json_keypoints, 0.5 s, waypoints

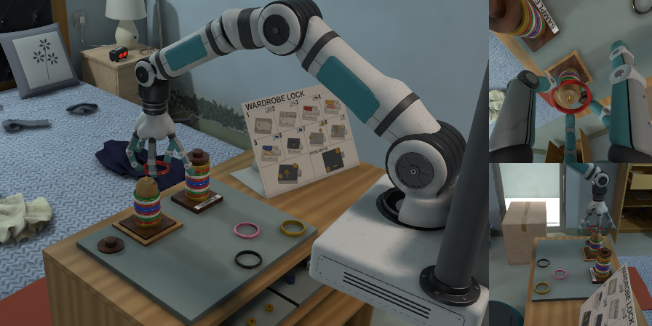R 732 -15 208, -1 0 -100, 4 100 0, 66, tips 0 -40 146, 94 -30 144, 25 33 146, -25 33 147, -97 -32 142. Base. Camera -166 942 908, 49 -74 -47, -82 -57 5
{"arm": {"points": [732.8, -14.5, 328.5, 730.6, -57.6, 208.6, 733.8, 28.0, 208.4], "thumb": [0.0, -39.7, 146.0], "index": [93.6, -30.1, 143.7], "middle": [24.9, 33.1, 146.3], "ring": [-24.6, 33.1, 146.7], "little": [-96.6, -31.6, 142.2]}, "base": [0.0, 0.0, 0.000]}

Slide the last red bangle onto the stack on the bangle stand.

{"arm": {"points": [749.3, 2.1, 312.8, 748.1, -33.0, 192.7, 750.8, 37.7, 192.8], "thumb": [0.0, -31.8, 143.9], "index": [93.4, -30.0, 143.9], "middle": [19.3, 27.3, 144.4], "ring": [-18.9, 26.9, 144.7], "little": [-99.6, -32.5, 140.0]}, "base": [-0.2, -0.1, 0.000]}
